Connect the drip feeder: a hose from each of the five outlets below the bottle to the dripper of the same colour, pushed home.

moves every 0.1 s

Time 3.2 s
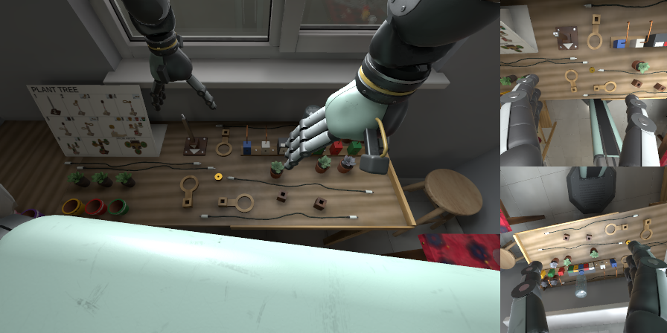C561 R534573295500600500401500512126t500425645i523574647m500574647r477574647e607492275 L453595354501600500599499489126t500576645i523426647m500426647r477426647e399504306

R500499499 L500499499
B501496500
B504486500
B508473500
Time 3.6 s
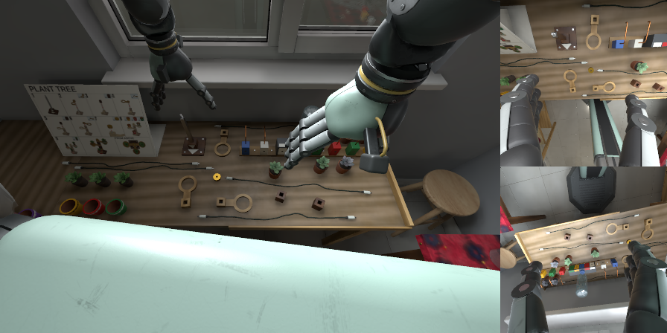C561 R534572295500600500401500512126t500425645i523574647m500574647r477574647e608492275 L453596354501600500599499489126t500576645i523426647m500426647r477426647e400504306

R507501499 B512461500
B516451499
B517444499
B518441500
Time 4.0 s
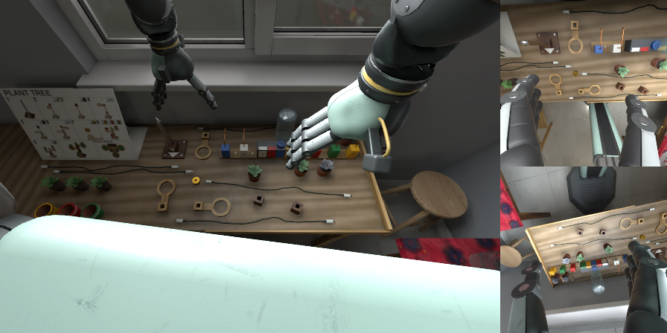C561 R534573295499600500401500512126t500425645i523574647m500574647r477574647e604493274 L453595354500600500599500489126t500576645i523426647m500426647r477426647e396503306

B518443500
B516448500
B513455500
B510465500
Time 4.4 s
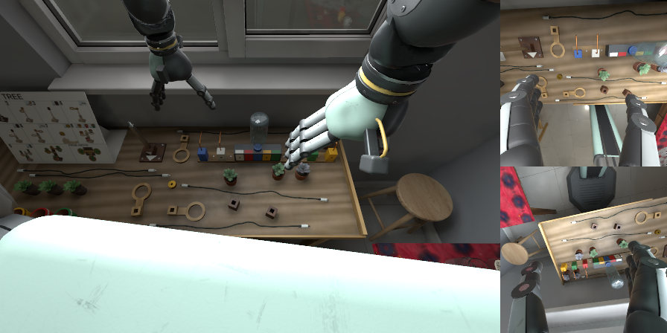C561 R534573295499600500401500512126t500425645i523574647m500574647r477574647e606492275 L452595354500600500599500489126t500576645i523426647m500426647r477426647e398503306

B507478499
B503490500
hold
hold
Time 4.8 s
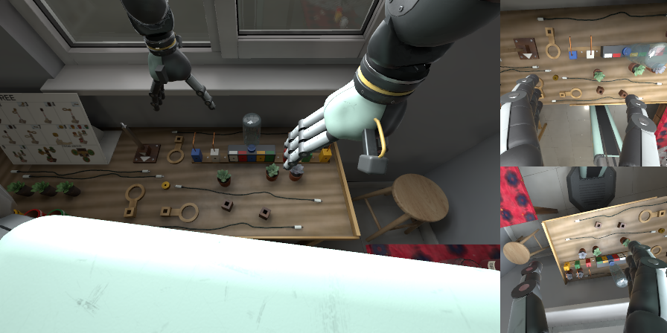C561 R533573295500600500401500512126t500425645i523574647m500574647r477574647e606492275 L452595354501600500599500489126t500576645i523426647m500426647r477426647e398504306

hold
L503499499
hold
hold
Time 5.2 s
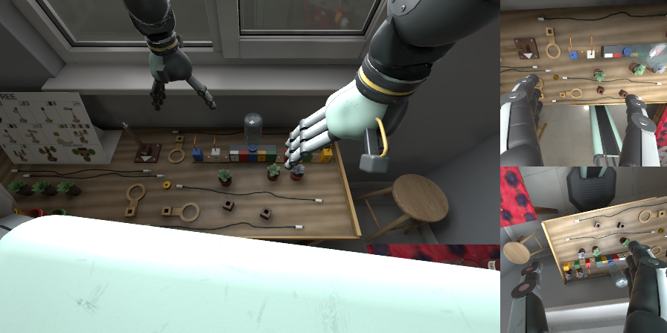C561 R534573295500600500401500512126t500425645i523574647m500574647r477574647e606492275 L453595354501600500599499489126t500576645i523426647m500426647r477426647e398504306

hold
hold
hold
hold
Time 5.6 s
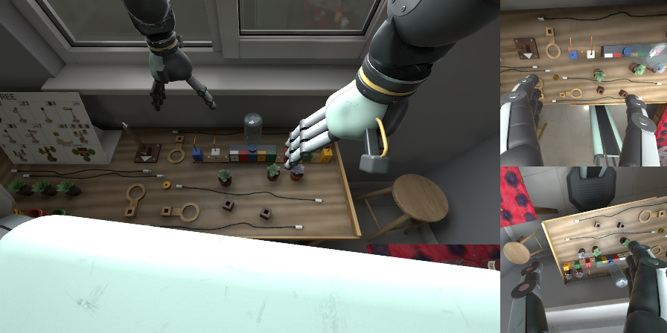C561 R534573295500600500401500512126t500425645i523574647m500574647r477574647e607492275 L453595354501600500599499489126t500576645i523426647m500426647r477426647e399504306

R501494499e500495501 L501494499e502495502
R501486499e500487501 L501486499e502487502
R500480499e500481501 L501479499e502480501
R500478498e499480501 L500477498e502479501
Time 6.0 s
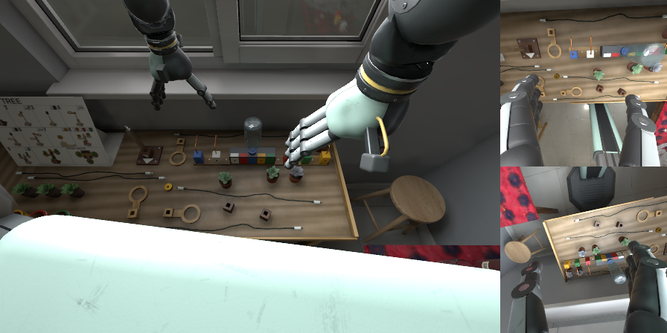C561 R534572295500600500401500512126t500425645i523574647m500574647r477574647e607493275 L453595354501600500599499489126t500576645i523426647m500426647r477426647e399504306

R500480498e500481502 L500479498e501481502
R500485498e500485502 L500485499e501486502
hold
hold
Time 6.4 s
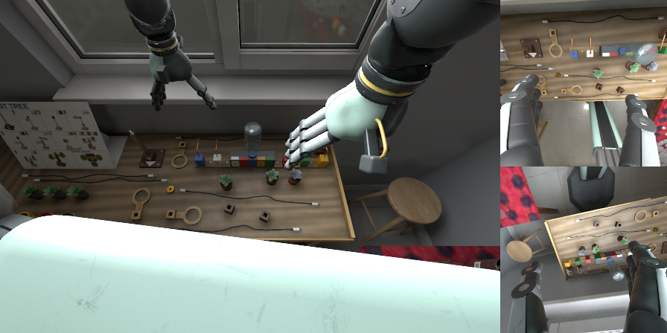C561 R534573295500600500401500512126t500425645i523574647m500574647r477574647e607492275 L453596354501600500599499489126t500576645i523426647m500426647r477426647e399504306

hold
hold
hold
Rt500502500i500498500m500498500r500498500 L502504496500493500500t500497500i500503500m500503500r500503500
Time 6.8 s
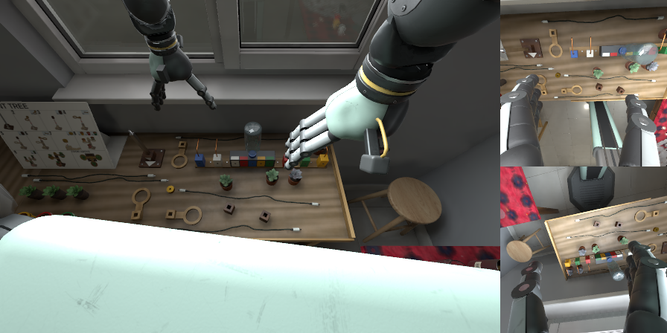C561 R534573295500600500401500512126t500425645i523574647m500574647r477574647e607492275 L453595354501600500599499489126t500576645i523426647m500426647r477426647e399504306

Rt500506500i500494500m500494500r500494500 L504511494499485500500t500494500i500506500m500506500r500506500
Rt500509500i500491500m500491500r500491500 L506518492498478500500t500491500i500509500m500509500r500509500
R500501500t500510500i500490500m500490500r500490500 L507522492498473500500t500490500i500510500m500510500r500510500
R499510504501497500500t500510500i500490500m500490500r500490500e497499503 L507524491497471500500t500490500i500511500m500511500r500511500
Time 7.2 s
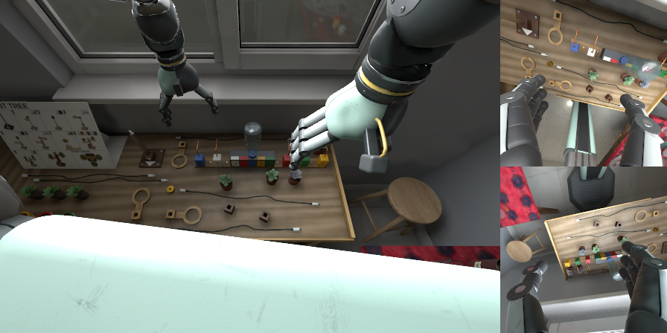C561 R534573295500600500401500511111t500434646i523563647m500563647r477563647e607493275 L455604351501600497597500525111t500566645i523437647m500437647r477437647e399508309

R498520508502494500500t500508500i500489500m500489500r500489500e493498505 L508525490497470499500t500492500i500511500m500511500r500511500
R497531513503491500500t500507499i500489499m500489499r500489499e491504514 L508525490498469499500t500493500i500511500m500511500r500511500
R496540517503488500500t500506499i500489499m500489499r500489499e490513524 L508525490498469498500t500494500i500511500m500511500r500511500
R496544519504487500500t500506500i500491500m500491500r500491500e490519528 L508524490498470498500t500494500i500504500m500504500r500504500
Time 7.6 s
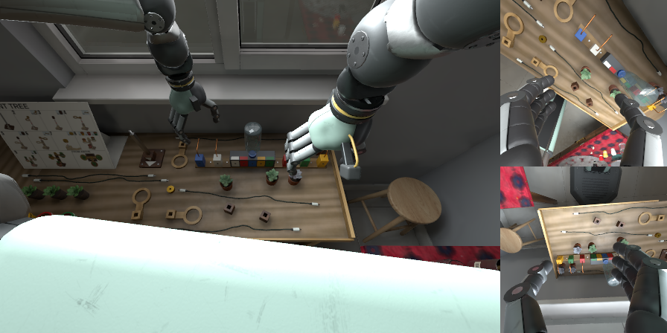C561 R533586301500600503400500499093t500442645i523552646m500552646r477552646e603495281 L459614348504600495579500561093t500559646i523448647m500448647r477448647e398516313

R495545520504487500500t500507499i500495500m500495500r500495500e490522529 L508525490498469498500t500493500i500504500m500504500r500504500
R495545520504487501500t500508499i500497500m500497500r500497500e490524528 L508524490499469498500t500492499i500504500m500504500r500504500
R496545520505487501500t500501500i500498500m500498500r500498500e493528527 L508524490499470498500t500498500i500502500m500502500r500502500
R496545519505487501500t500512501i500491500m500491500r500491500e495535527 L509524490499470497500t500488500i500508500m500508500r500508500
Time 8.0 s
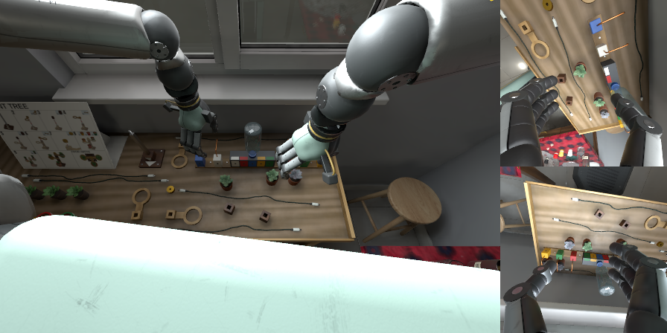C561 R530606311498600508402500480081t500448645i523547646m500547646r477547646e599505293 L462625344510599495544500590081t500552645i523453647m500453647r477453647e395525315

R496546519505487501500t500500501i500499500m500499500r500499500e496538525 L509525490499469497500t500500499i500501500m500501500r500501500
R496545519504487501500t500504500e497533520 L508524491500469497500t500497500
R496545520504487502500e496531516 L509524491500470497500t500495500i500502500m500502500r500502500
R496545520504487502500 L509524490500470497500t500482498i500509499m500509499r500509499
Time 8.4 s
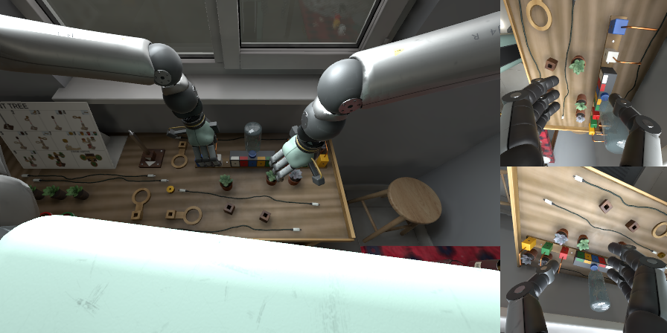C561 R528628321494599513409500459075t500452645i523545646m500545646r477545646e596519302 L467638340515599501493500600074t500547645i523455647m500455647r477455647e393534316

R496546519504487502500 L509524490500469497500t500500499i500500499m500500499r500500499
R496546519504487502500 L508524491501469497500t500503500i500497500m500497500r500497500e503518504
R496546520504487503500 L508524491501470498500
R496546520504487503500 L509524490501470498500
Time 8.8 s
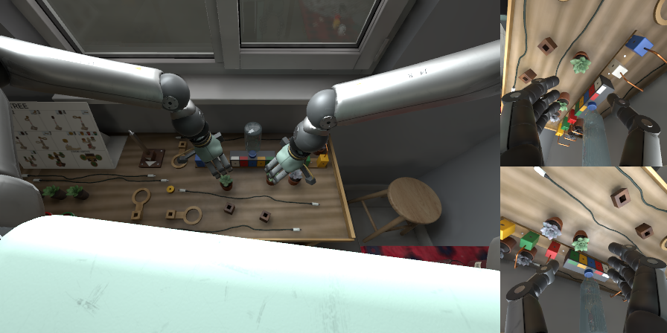C561 R526646329489598516417500444075t500452645i523545646m500545646r477545646e595534307 L469648337517598509454500589073t500546645i523455647m500455647r477455647e394542317

R497545520504488503500e496531506 L510524490502469497500t500502500
R497545518503489503500e497536505 L509525491502469497500
R497543515503490502500e501541501 L508525491502470498500
R499537508502494501500e505542497 L508529491502470499500
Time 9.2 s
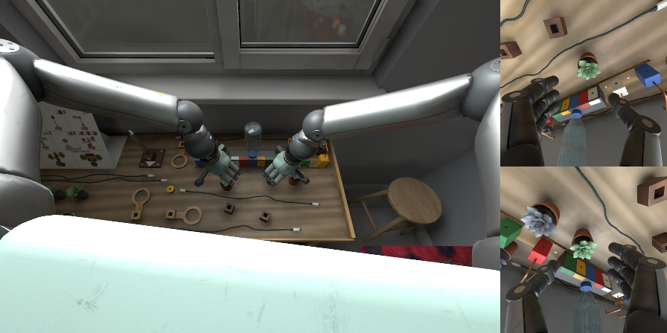C561 R524668338483597518429500430075t500452645i523545646m500545646r477545646e594550309 L474660333513597519416500555075t500548645i523454647m500454647r477454647e399552321

R500526502501498501500e503528497 L508531492503473499500
R501513499 L505529494502482499500
R500503499 L502524496501492499500
L500514498
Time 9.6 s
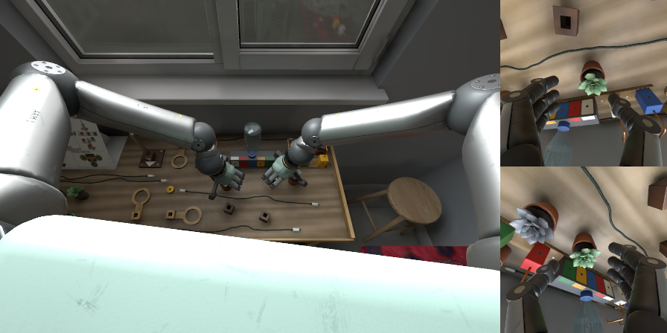C561 R524673339482597518429500430075t500452645i523545646m500545646r477545646e594558308 L475673332509597524406500534075t500548645i523454647m500454647r477454647e405562323

L500505499500500500500
hold
hold
hold
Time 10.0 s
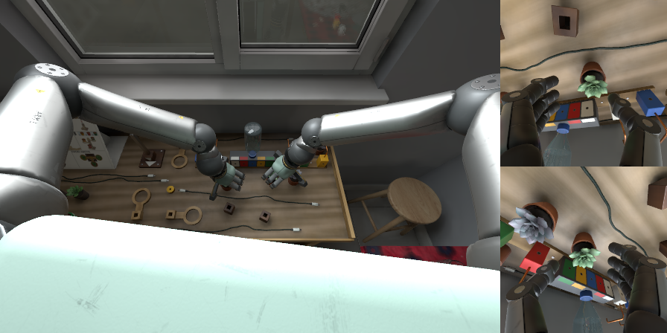C561 R524673339482597518429500430075t500452645i523545646m500545646r477545646e595558308 L475673332509597524406500534075t500548645i523454647m500454647r477454647e406563323

hold
R500499498 L500498498
R500498498
hold
hold
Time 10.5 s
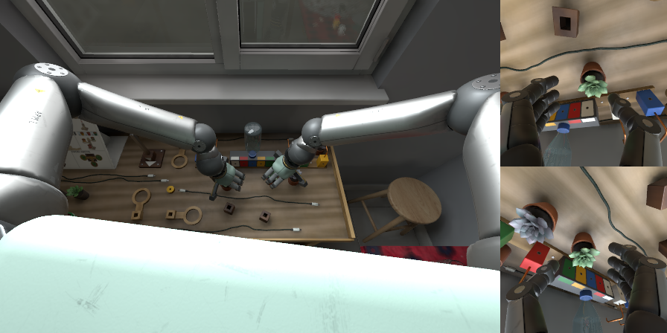C561 R524673338482597518429500430075t500452645i523545646m500545646r477545646e595557308 L475673332509597524406500534075t500548645i523454647m500454647r477454647e406563323

hold
R496504503 L495503503
R492510506 L490509506
R492517506 L490517506
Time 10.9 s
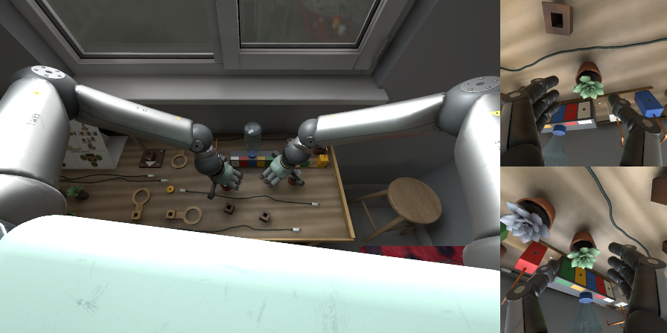C561 R522676340482597518429500430075t500452645i523545646m500545646r477545646e592559309 L472676334509597524406500534075t500548645i523454647m500454647r477454647e404564322

R494521504t500501500i500498500m500498500r500498500 L494522504501500500500t500498500i500502500m500502500r500502500e500511498
R498523501t500504500i500495500m500495500r500495500 L498523501t500495500i500505500m500505500r500505500e504513499
R500523499 L500523499e505514499
R501518498t500504500 L500519499t500496500i500504500m500504500r500504500e506512499
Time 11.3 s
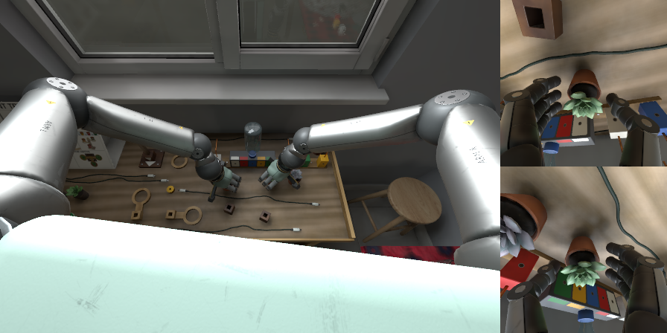C561 R521686341482597518429500430069t500455645i523541646m500541646r477541646e589566310 L471686334508597524406500534068t500544645i523458647m500458647r477458647e405569321

R501513498500500500500t500504500 L501513499i500501500m500501500r500501500
R500506499i500498500m500498500r500498500 L501506499t500494500i500503500m500503500r500503500
Rt500501500i500499500m500499500r500499500 Lt500500499i500501500m500501500r500501500
Rt500501500 Lt500497500i500502500m500502500r500502500
R501499499t500501500i500498500m500498500r500498500
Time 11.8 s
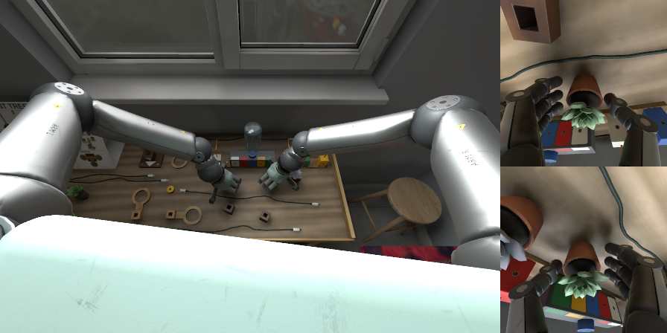C561 R521689341482597518429500429065t500457645i523540646m500540646r477540646e588569309 L471689334509597525406500535063t500541645i523460647m500460647r477460647e406571321

Rt500505500i500495500m500495500r500495500 Lt500495500i500505500m500505500r500505500
Lt500495500i500505500m500505500r500505500
Rt500505500i500495500m500495500r500495500 Lt500495500i500505500m500505500r500505500
Rt500505500i500495500m500495500r500495500 Lt500495500i500505500m500505500r500505500
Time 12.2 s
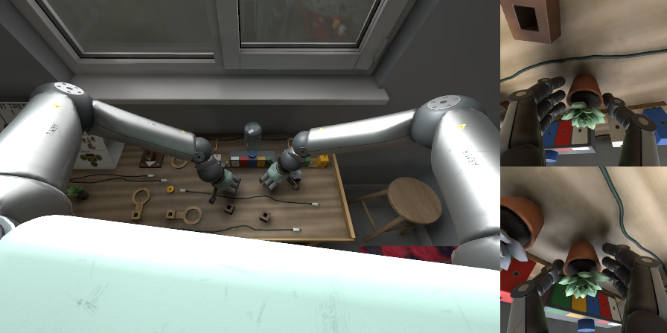C561 R521689341482597518429500429057t500461645i523536646m500536646r477536646e588569309 L471689335509597525406500535055t500537645i523465647m500465647r477465647e406571321

Rt500505500i500495500m500495500r500495500 Lt500495500i500505500m500505500r500505500
Rt500505500i500495500m500495500r500495500 Lt500495500i500505500m500505500r500505500
Rt500501500i500495500m500495500r500495500 Lt500501500i500505500m500501500r500505500
Ri500495500m500500501r500495500 Lt500501500i500505500r500505500
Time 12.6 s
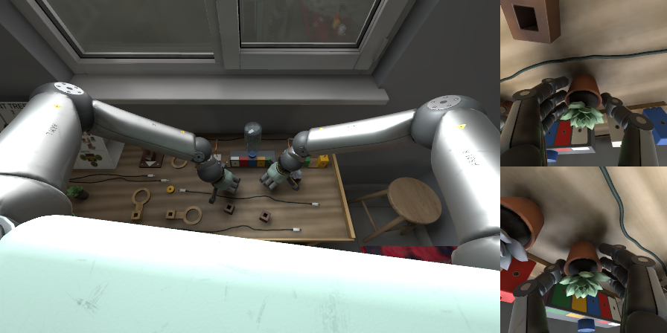C561 R521689341482597518429500429049t500465645i523530646m500532647r477530646e588569309 L471689335509597525406500534049t500534645i523470647m500467647r477470647e406571321

Ri500495500r500495500 Li500506500r500506500
Ri500495500r500495500 Li500506500r500506500
Ri500495500m500500499r500495500 Li500506500r500506500
Ri500495500r500495500 Li500506500r500501500
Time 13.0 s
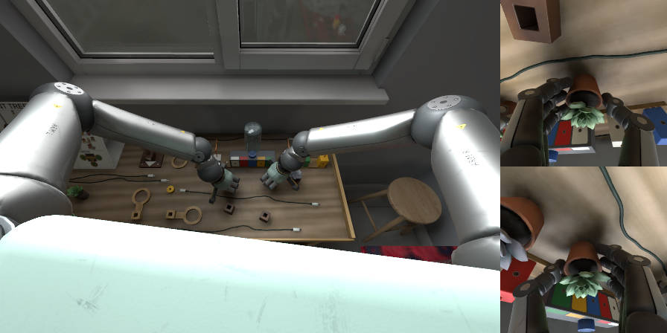C561 R521688341482597518429500429050t500464645i523525646m500532647r477525646e588569309 L471689335509597525406500534051t500536645i523476647m500467647r477475647e406571321

Ri500495500r500495500 Li500506500
Ri500495500r500500501 Li500506500
Ri500495500r500501500 Lt500496499i500501499m500502499r500504499
Rt500503499i500500499r500499499 Lt500493499i500502499m500504500r500506499
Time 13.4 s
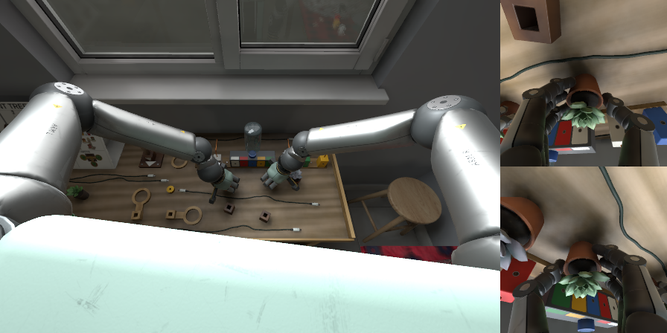C561 R521688341482597518429500429051t500464645i523521647m500532646r477523647e588569309 L471689335509597525406500534051t500536645i523479647m500468647r477475647e406571321

Rt500506499i500499499m500498500r500496499 Lt500490498i500503498m500505499r500507498
Rt500510498i500497499m500496500r500495499
Rt500510498i500496499r500495499 Lt500490498i500505498
Ri500495499m500496500r500495499 Li500504499m500504499
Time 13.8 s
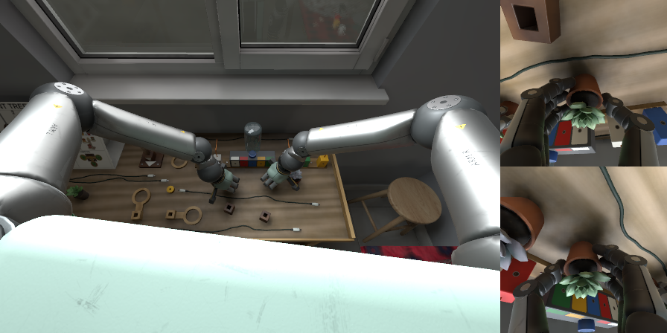C561 R521689341482597518429500429048t500466645i523521646m500531647r477523647e588569309 L471689335509597525406500534048t500535645i523479646m500469646r477477647e406571321

Ri500494499r500494499
Rm500495499
hold
hold
R501491498 L500491499
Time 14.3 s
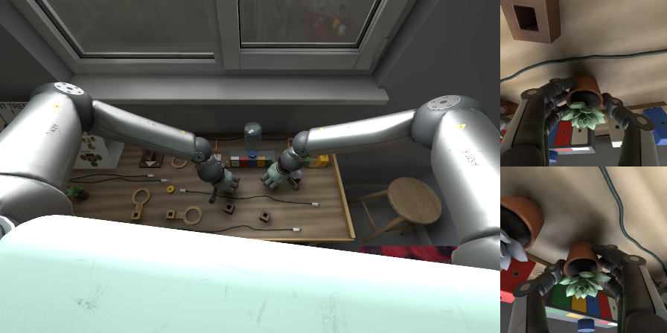C561 R521688341482597518429500429047t500466645i523521647m500531647r477522647e588569309 L471688334509597525406500534048t500535645i523479646m500469646r477476647e406571321

R502484495 L499483499
R506482484 L493475498
R511484472 L484472496
R517490461e530501485 L469480493e468482487
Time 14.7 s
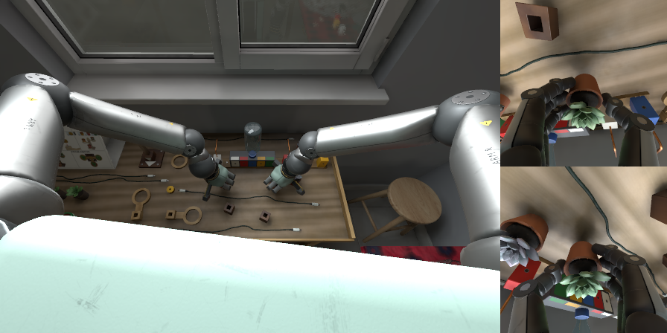C561 R525682333482597518429500430047t500466645i523521647m500531647r477522647e594565307 L466678333509596525406500534048t500535645i523479646m500469646r477476647e400566319

R523496455e535506479 L456491490e455491475
R531499455e541509472 L449497489e448498462
R538499462e545507465 L447499488e450498458
R545499471e547505458 L449499490e454498454
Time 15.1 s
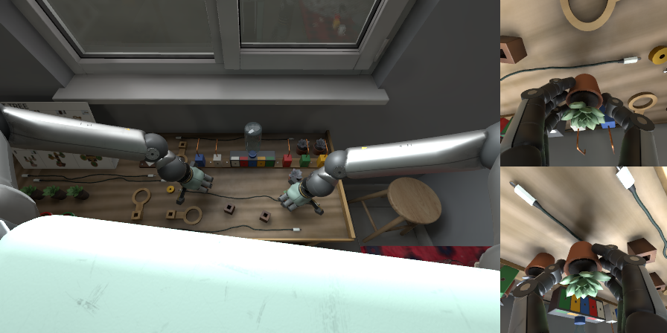C561 R539681315482597518429500430047t500466645i523521647m500531647r477522647e612567296 L444677329509597524406500534048t500535645i523479646m500469646r477476647e380563305

R551500477500499500500e546501453 L449500490
R554500483e541494453 L449499490
R553500488e536495451 L449499489
R553500492e530494453 L448500489
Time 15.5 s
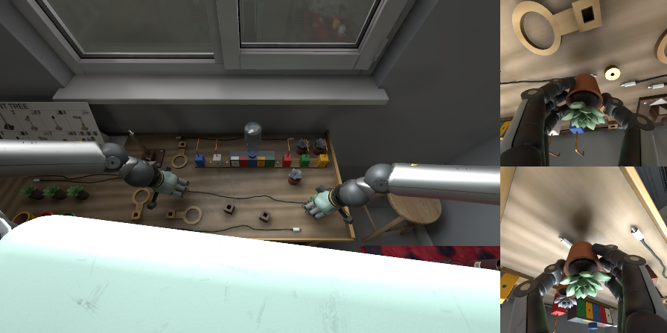C561 R562681310481596519429500429047t500466645i523521647m500531647r477522647e630566275 L421677325509597524406500535048t500535645i523479646m500469646r477476647e364559284

R552501495 L448500489
R543506498 L449499490
R532512498499500500500 L447499490
R517514499 L448500490
